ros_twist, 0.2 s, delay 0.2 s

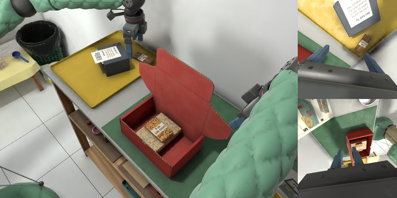R 768 -593 252, -1 34 -94, -100 -4 0, 30. L 843 -81 144, -1 0 -100, 86 50 0, 108. Base. Camera 374 -704 750, 42 48 -77, 75 -66 -1

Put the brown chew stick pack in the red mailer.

right_twist: {linear: {x: 0.000, y: 0.000, z: 0.000}, angular: {x: 0.00, y: 0.00, z: 0.00}}
right_gripper: {position: 0.030}
left_twist: {linear: {x: 0.092, y: 0.063, z: -0.070}, angular: {x: 0.04, y: 0.00, z: -0.43}}
left_gripper: {position: 0.108}
cmd_vel: {linear: {x: 0.000, y: 0.000}, angular: {z: 0.00}}
